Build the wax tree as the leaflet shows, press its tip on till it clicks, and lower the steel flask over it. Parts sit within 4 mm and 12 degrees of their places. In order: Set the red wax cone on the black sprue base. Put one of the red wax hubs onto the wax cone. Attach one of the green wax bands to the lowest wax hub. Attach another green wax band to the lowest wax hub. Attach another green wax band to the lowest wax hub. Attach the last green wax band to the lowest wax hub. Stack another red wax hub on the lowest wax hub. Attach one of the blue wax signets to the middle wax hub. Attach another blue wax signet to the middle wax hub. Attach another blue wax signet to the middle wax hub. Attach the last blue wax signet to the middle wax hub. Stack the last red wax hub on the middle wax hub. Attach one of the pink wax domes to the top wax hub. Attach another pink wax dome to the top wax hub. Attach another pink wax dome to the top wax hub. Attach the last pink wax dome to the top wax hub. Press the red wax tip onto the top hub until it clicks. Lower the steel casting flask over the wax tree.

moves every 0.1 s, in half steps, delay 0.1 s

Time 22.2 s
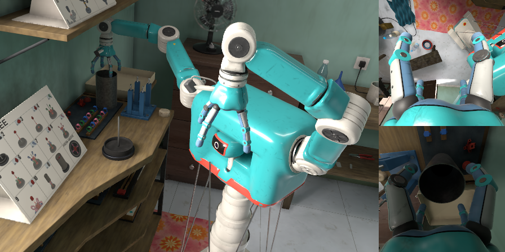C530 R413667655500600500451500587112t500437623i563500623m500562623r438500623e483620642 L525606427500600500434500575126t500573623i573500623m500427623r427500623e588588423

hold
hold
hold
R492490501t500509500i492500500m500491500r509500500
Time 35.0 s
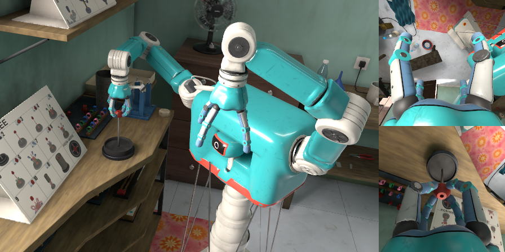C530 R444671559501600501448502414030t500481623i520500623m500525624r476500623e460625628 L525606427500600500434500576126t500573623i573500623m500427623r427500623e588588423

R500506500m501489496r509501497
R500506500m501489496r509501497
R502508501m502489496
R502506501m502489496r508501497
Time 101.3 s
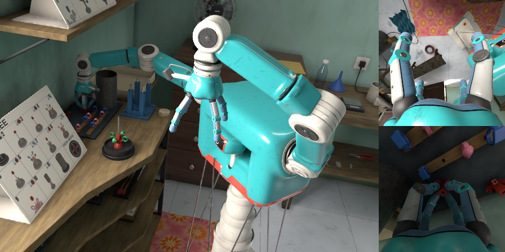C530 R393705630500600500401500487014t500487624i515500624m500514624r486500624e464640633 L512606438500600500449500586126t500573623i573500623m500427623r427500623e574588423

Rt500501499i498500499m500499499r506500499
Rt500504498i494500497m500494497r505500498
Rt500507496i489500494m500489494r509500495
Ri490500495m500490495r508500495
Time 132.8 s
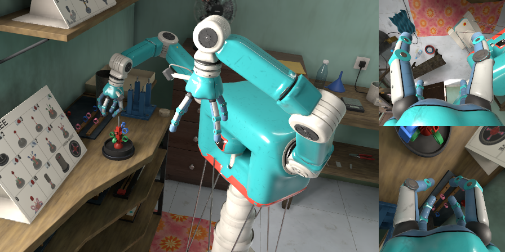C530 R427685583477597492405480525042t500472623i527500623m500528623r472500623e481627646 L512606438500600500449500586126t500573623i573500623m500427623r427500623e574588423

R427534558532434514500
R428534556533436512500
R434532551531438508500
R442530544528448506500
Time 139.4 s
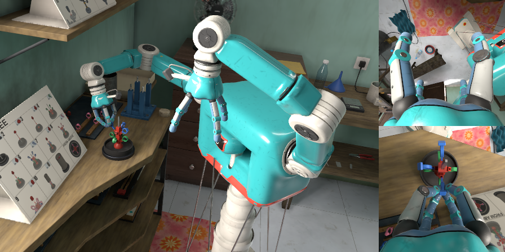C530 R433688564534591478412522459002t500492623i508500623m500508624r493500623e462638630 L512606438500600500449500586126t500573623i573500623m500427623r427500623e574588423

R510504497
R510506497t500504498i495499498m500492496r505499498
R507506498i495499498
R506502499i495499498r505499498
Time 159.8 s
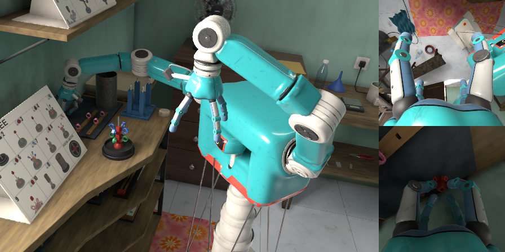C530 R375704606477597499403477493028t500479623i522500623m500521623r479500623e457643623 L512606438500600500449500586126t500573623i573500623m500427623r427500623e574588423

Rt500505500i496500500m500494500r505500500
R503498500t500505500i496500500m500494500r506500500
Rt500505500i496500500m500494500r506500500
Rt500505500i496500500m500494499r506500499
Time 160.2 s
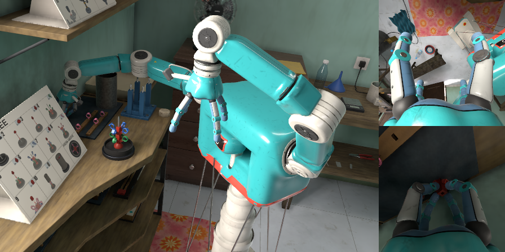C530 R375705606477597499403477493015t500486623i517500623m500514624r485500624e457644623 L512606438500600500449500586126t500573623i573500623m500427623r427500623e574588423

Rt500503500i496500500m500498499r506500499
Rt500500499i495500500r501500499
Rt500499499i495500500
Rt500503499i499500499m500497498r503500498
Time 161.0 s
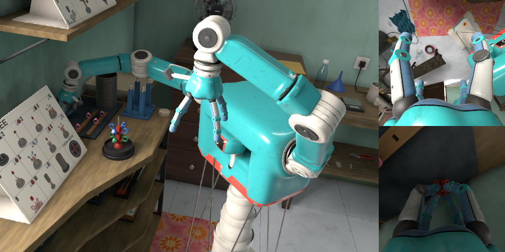C530 R375705606477597499403477493011t500488624i513500623m500513624r488500623e457643623 L512606438500600500449500586126t500573623i573500623m500427623r427500623e574588423

R503486500
R509476494500496500500
R528466483501488498500
R550458470502480497500
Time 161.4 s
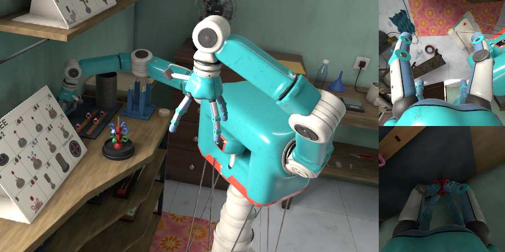C530 R376703606477597498403477492011t500488624i513500623m500513624r488500624e458642624 L512606438500600500449500586126t500573623i573500623m500427623r427500623e574588423

R568450456502472497500
R580446450501466496500
R582446447501464496500t500506497i494500498m499492496r508500496
R584444445501462496500m499491496r509500496
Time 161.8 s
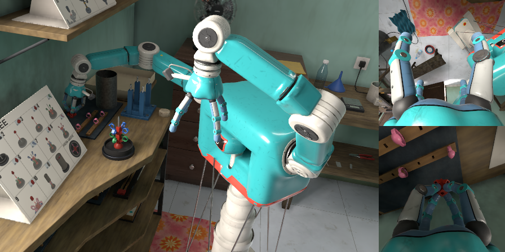C530 R392692595481598495407480469011t500488624i513500622m500513624r488500624e466634634 L512606438500600500449500586126t500573623i573500623m500427623r427500623e574588423

R586444445501462496500t500507497i493500497m499490495r510500495
R586444445500462497500m499491495
R584444445500464497500m499491495
R581444446500464497500e512478504
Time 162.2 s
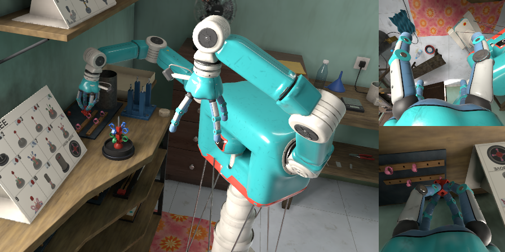C530 R410680582485598491419482444010t500488624i513500623m500512623r488500624e471629638 L512606438500600500449500586126t500573623i573500623m500427623r427500623e574588423

R582444444500462497500
R584442445500464497500
R582444447498464499500
R580448447498464499500
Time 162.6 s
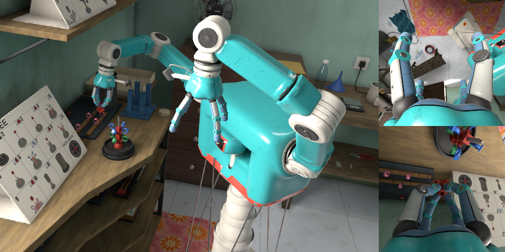C530 R428668570489599487438483424010t500488624i513500623m500512623r488500624e472625637 L512606438500600500449500586126t500573623i573500623m500427623r427500623e574588423

R569456454498470499500
R555464464498476499500
R535480476498484499500
R520494487498492499500
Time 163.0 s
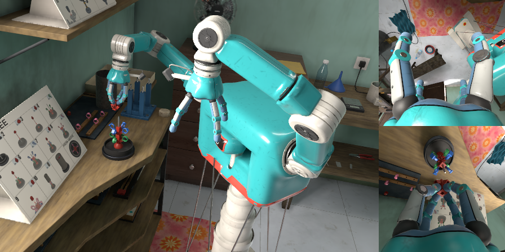C530 R442659560492598484456482412010t500488624i513500623m500512623r488500624e470624635 L512606438500600500449500586126t500573623i573500623m500427623r427500623e574588423

R509498494498496499500t500507496m499491496
hold
hold
hold
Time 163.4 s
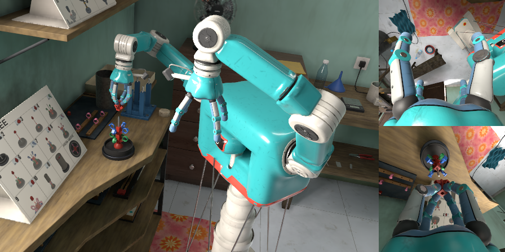C530 R444659559493598483458482411010t500488623i513500623m500513623r488500624e470624635 L512606438500600500449500586126t500573623i573500623m500427623r427500623e574588423

hold
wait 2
R502502501503500500500m499491496
R500506500506502499500
R500514500511502498500
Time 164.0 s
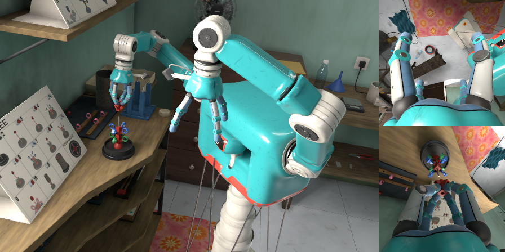C530 R444660559494599484458483411010t500488623i513500623m500513623r488500624e469624634 L512606438500600500449500586126t500573623i573500623m500427623r427500623e574588423

R498518499512502497500m499491496
R498518499510500497500m499491496
R500516500m499491496
R503510500m499491496
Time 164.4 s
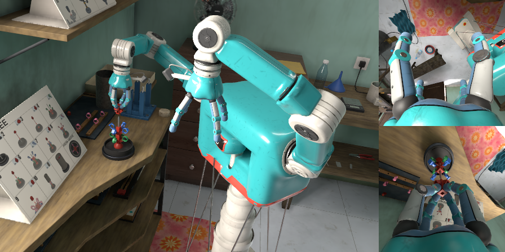C530 R443664559495600492457491410011t500488623i513500623m500513623r488500624e467625631 L512606438500600500449500586126t500573623i573500623m500427623r427500623e574588423

Rm499491496
Rm499491496
R502496501m499491496
Rm499491496
Rm499491496
R502496501m499491496
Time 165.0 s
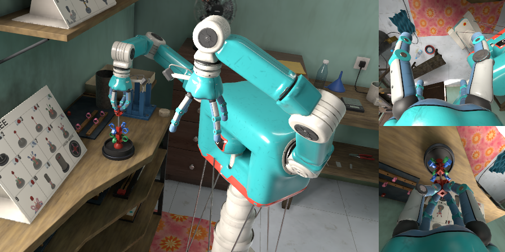C530 R443665559495600492457491410010t500488623i513500623m500513624r488500624e467625631 L512606438500600500449500586126t500573623i573500623m500427623r427500623e574588423

Rm499491496
Rm499491496
Rm498491496
Rm498491496
Rm498491496
R502500501m498491496
R502504501m498491496
R502508501m498491496
R502508501m498491496
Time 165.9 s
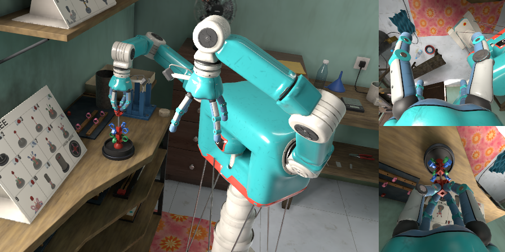C530 R443666559495600492457490410010t500488623i513500623m500513624r488500624e467625631 L512606438500600500449500586126t500573623i573500623m500427623r427500623e574588423

R502506501m498491496
R502506501m498491496
R502506501m498491496
Rm498491496
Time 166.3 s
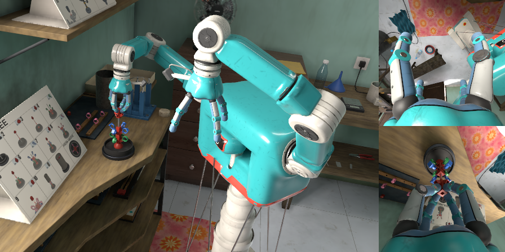C530 R443668559495600492457491410010t500488623i513500623m500513624r488500624e467626632 L512606438500600500449500586126t500573623i573500623m500427623r427500623e574588423

Rm498491496
Rm498491496
Rm498491496
R500500500m498491496
R500508500m498491496
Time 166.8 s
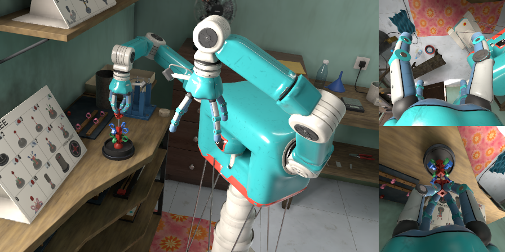C530 R443669559495600492457490410010t500488623i513500623m500513624r488500624e467626632 L512606438500600500449500586126t500573623i573500623m500427623r427500623e574588423

R502520501m498491496e501498498
R502532501m498491496
R501534498500500500500t500506497m498492496
R501530498t500505498i496500498m498494498r508500497
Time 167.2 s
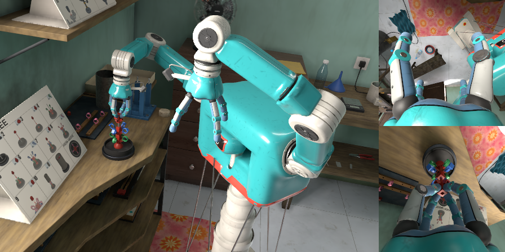C530 R443675559495600492457491410011t500488623i513500623m500513624r488500624e467627632 L512606438500600500449500586126t500573623i573500623m500427623r427500623e574588423

R500520500m498494497
Rm498494498r508500496
R502500501m498494497
Rm498494497
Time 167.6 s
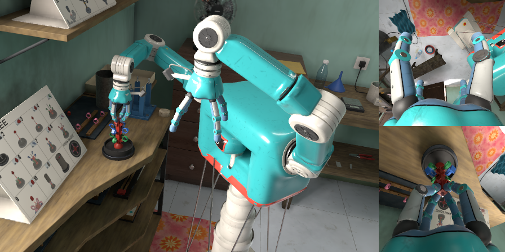C530 R443678559495600492457491410011t500488624i513500623m500513624r489500624e467627632 L512606438500600500449500586126t500573623i573500623m500427623r427500623e574588423

Ri495500497m498494497
Rt500506497m498494497
Rt500504498i496500498m499496498r506500497
Rt500501500i499500500m500499500r502500500
Rt500499500i501500500m500501500r499500500
Rt500498500i502500500m500502500r498500500
Rt500496500i504500500m500503500r497500500
Rt500495500i505500500m500504500r495500500
Rt500495499i505500500m500504499r494500499
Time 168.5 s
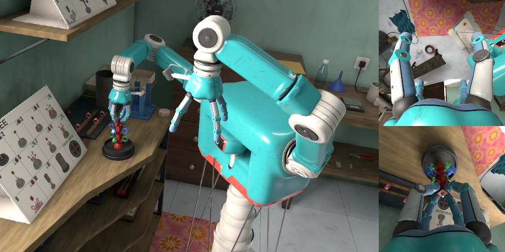C530 R443678559496600492457491410018t500484624i517500623m500516624r485500624e467627632 L512606438500600500449500586126t500573623i573500623m500427623r427500623e574588423

Ri502500500r496500499
hold
Rm500501500
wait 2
R500484500t500495500i506500500m500506500r494500500
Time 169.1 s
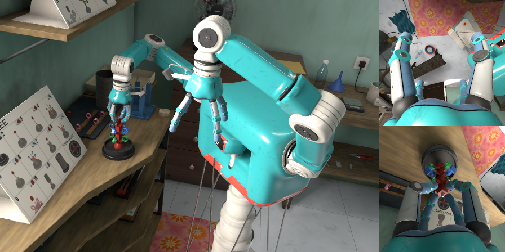C530 R443678559496600492457491410024t500481623i519500623m500519623r481500623e467627632 L512606438500600500449500586126t500573623i573500623m500427623r427500623e574588423

R502472501t500491500i509500500m500509500r491500500
R501466508502502501500
R498468519500504503500t500496500
R496482539501508506500
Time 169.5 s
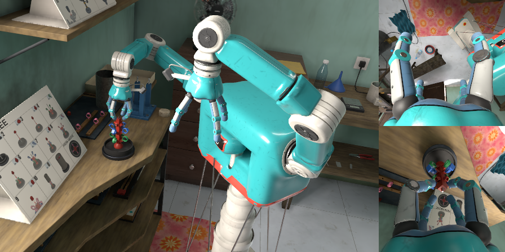C530 R443673560495600493456491411040t500473623i526500623m500526623r474500623e468626633 L512606438500600500449500586126t500573623i573500623m500427623r427500623e574588423

R492500561503514510500
R488516583505518514500
R482524597502522517500
R473532602503524520500
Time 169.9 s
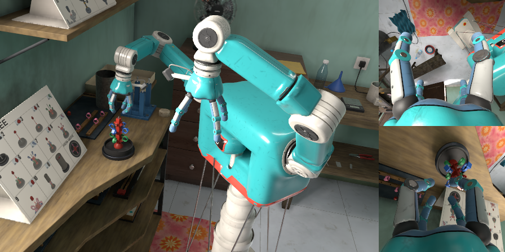C530 R440674575486599496447489416041t500472623i528500623m500527623r472500623e480625645 L512606438500600500449500586126t500573623i573500623m500427623r427500623e574588423

R464540601503524520500
R456548595502524521500
R453552590502524524500
R451552588501524526500
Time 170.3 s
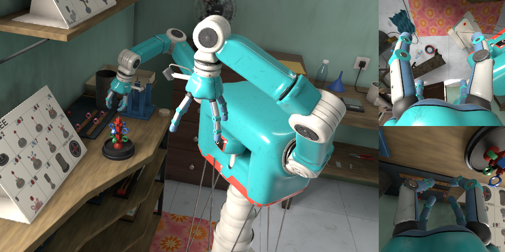C530 R433683594473596500436482425041t500472623i528500623m500527623r472500623e491624651 L512606438500600500449500586126t500573623i573500623m500427623r427500623e574588423

R451552586501524526500
R454548578499522524500e516504509
R459542564497516520500
R470532543498510513500
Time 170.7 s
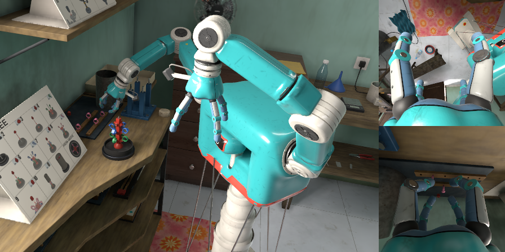C530 R422695613456589507428470437041t500472623i528500623m500527623r472500623e497623654 L512606438500600500449500586126t500573623i573500623m500427623r427500623e574588423

R486522522501506506500
R494508508
R499500502
hold
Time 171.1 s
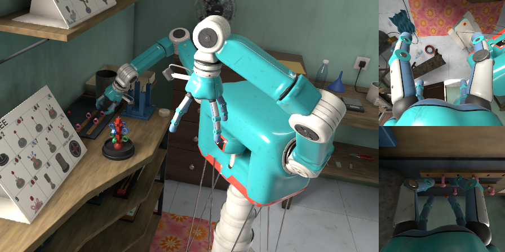C530 R417700619451587509427465441041t500472623i528500623m500527623r472500623e496624654 L512606438500600500449500586126t500573623i573500623m500427623r427500623e574588423

hold
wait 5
R500498500499500502500
hold
hold
